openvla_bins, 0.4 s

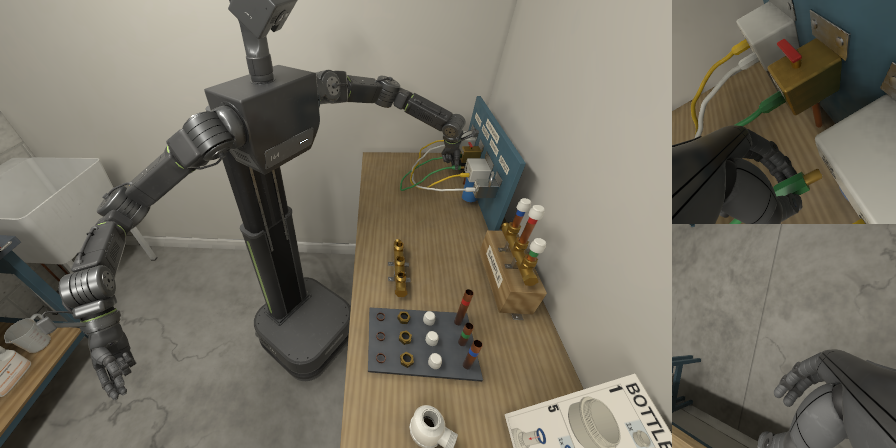R -414 311 595, 66 67 -32, -44 70 56, 33, tips 13 16 104, 20 62 105, 6 62 105, -8 34 56, -18 33 50. L 507 -240 1319, 24 92 29, -8 32 -94, 11, tips 13 -29 103, 20 -53 105, 9 -54 105, -8 -36 47, -18 -35 43. Base. Camera 1723, -5 -75 -66

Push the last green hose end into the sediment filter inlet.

128 128 128 128 128 128 105 128 128 128 128 128 128 128 128 128 128 128 128 128 128 128 130 130 130 128 128 128 0 129 128 127 128 128 128 128 127 128 128 128 128 128 128 128 128 128 128
